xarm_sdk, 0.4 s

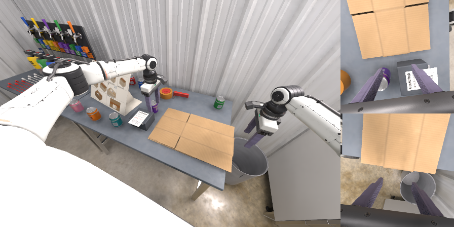R 583 -176 881, 0 0 -100, 100 3 0, 80. L 570 352 900, -1 0 -100, -100 -3 1, 80. Base. Head 26 46. Camera 143 35 1365, 63 30 -72, 43 -90 0
right.set_servo_cartesian([583.2, -176.0, 881.0, -179.9, -0.2, 91.7])
right.set_gripper_position(531)
left.set_servo_cartesian([570.3, 351.8, 900.0, 179.6, 0.1, -88.4])
left.set_gripper_position(534)
base.move(0.0, 0.0, 0.0)
head.move(25.8, 45.7)

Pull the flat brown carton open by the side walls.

right.set_servo_cartesian([583.8, -176.5, 882.5, -180.0, -0.2, 91.7])
left.set_servo_cartesian([570.8, 350.7, 882.6, 179.9, 0.1, -88.4])
head.move(25.6, 45.7)
